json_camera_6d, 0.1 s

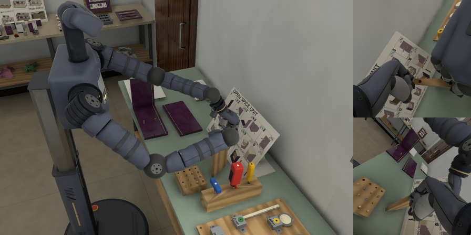R 172 140 1457, 7 67 74, -34 -68 65, 0, tips 21 44 80, 17 47 124, 6 44 74, -10 40 66, -22 39 60. L 248 76 1537, -6 77 64, -98 -15 10, 0, tips 21 -44 80, 17 -48 125, 6 -44 74, -10 -40 66, -22 -39 60. Base. Camera 2086, 1 -78 -63
{"right": {"position": [0.172, 0.140, 1.457], "rotation": [-0.939, 0.292, -0.179, -0.336, -0.683, 0.649], "gripper": 0.000, "thumb": [0.021, 0.044, 0.080], "index": [0.017, 0.047, 0.124], "middle": [0.006, 0.044, 0.074], "ring": [-0.010, 0.040, 0.066], "little": [-0.022, 0.039, 0.060]}, "left": {"position": [0.248, 0.076, 1.537], "rotation": [-0.173, 0.624, -0.762, -0.983, -0.153, 0.098], "gripper": 0.000, "thumb": [0.021, -0.044, 0.080], "index": [0.017, -0.048, 0.125], "middle": [0.006, -0.044, 0.074], "ring": [-0.010, -0.040, 0.066], "little": [-0.022, -0.039, 0.060]}, "base": [0.000, 0.000, 0.000]}

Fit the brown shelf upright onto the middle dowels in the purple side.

{"right": {"position": [0.183, 0.141, 1.456], "rotation": [-0.942, 0.282, -0.183, -0.334, -0.712, 0.618], "gripper": 0.001, "thumb": [0.021, 0.044, 0.080], "index": [0.012, 0.071, 0.128], "middle": [0.006, 0.044, 0.074], "ring": [-0.010, 0.040, 0.067], "little": [-0.022, 0.039, 0.060]}, "left": {"position": [0.249, 0.088, 1.523], "rotation": [-0.183, 0.626, -0.758, -0.979, -0.188, 0.081], "gripper": 0.000, "thumb": [0.022, -0.045, 0.080], "index": [0.021, -0.029, 0.116], "middle": [0.006, -0.044, 0.074], "ring": [-0.010, -0.040, 0.067], "little": [-0.022, -0.039, 0.060]}, "base": [0.000, 0.000, 0.000]}
